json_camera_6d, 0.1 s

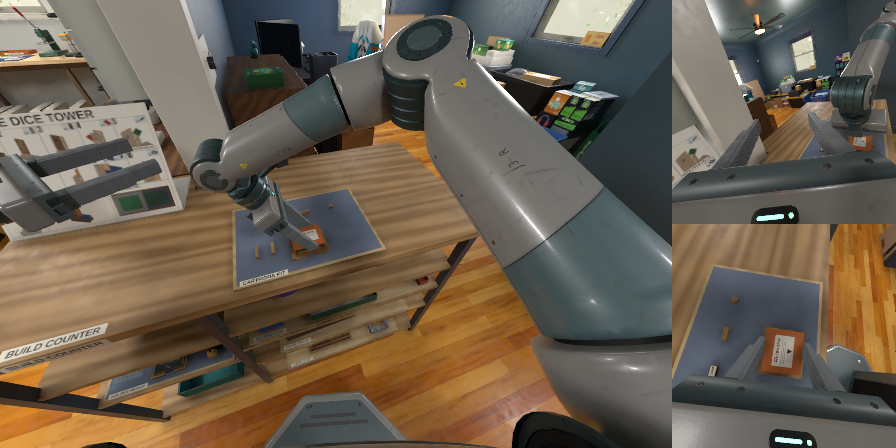R -71 25 567, 50 48 73, 31 68 -66, 69. L -361 -122 404, 56 -54 63, 81 49 -31, 88. Camera 471, 0 -70 -72
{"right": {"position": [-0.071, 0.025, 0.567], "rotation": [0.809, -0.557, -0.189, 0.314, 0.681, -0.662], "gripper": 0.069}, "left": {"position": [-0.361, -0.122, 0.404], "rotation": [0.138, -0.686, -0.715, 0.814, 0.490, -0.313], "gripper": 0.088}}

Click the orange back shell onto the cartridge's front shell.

{"right": {"position": [-0.071, 0.027, 0.569], "rotation": [0.808, -0.557, -0.189, 0.315, 0.681, -0.661], "gripper": 0.059}, "left": {"position": [-0.361, -0.122, 0.404], "rotation": [0.138, -0.685, -0.715, 0.814, 0.490, -0.313], "gripper": 0.088}}
